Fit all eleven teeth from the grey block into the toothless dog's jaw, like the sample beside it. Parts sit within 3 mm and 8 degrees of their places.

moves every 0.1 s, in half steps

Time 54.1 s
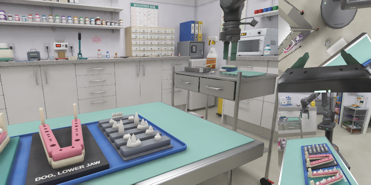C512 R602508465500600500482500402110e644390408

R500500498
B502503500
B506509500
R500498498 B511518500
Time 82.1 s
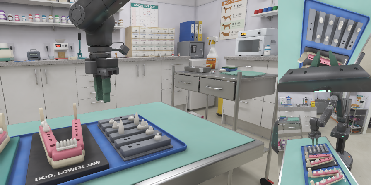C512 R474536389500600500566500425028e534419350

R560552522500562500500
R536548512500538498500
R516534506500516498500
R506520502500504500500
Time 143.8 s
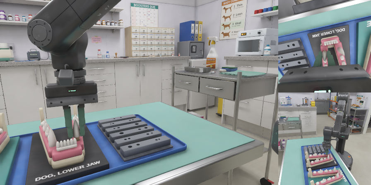C512 R460549357500600500406500466016e524426334

R502510500
R502508500
R502506500
R502502500502500500512
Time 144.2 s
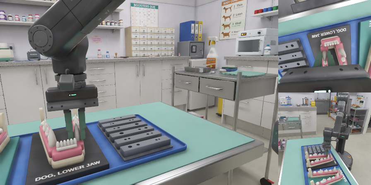C512 R460551357500600500406500466016e523427334

R502500500
hold
hold
hold
hold
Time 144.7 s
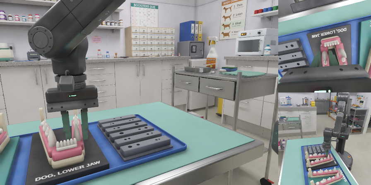C512 R460551357500600500406500466028e523427334

R502476500
R500450500500500500540
R500418498500500502540
R500400498500500500540
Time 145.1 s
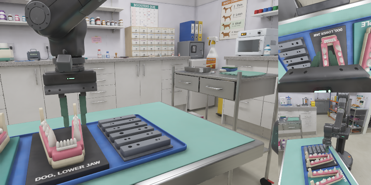C512 R460538356500600500406500466038e527422334

R496392496500500500540
R490400494498500500540
R488424492498500500540
R488452494500500500540
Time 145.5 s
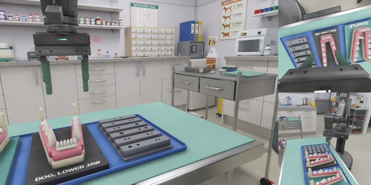C512 R458519355500600500406500466078e535415332

R494476496500500500540
R500492498500500500521
hold
R502500500
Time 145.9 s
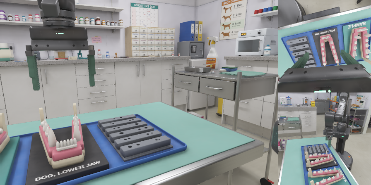C512 R457518355500600500406500466108e535414332

hold
hold
hold
hold
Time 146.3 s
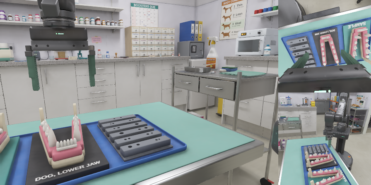C512 R457518355500600500406500466110e535414332

hold
hold
hold
hold
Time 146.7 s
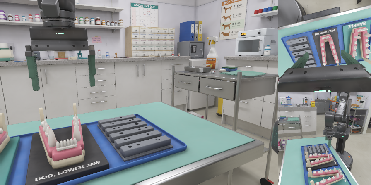C512 R457518355500600500406500466110e535414332

done
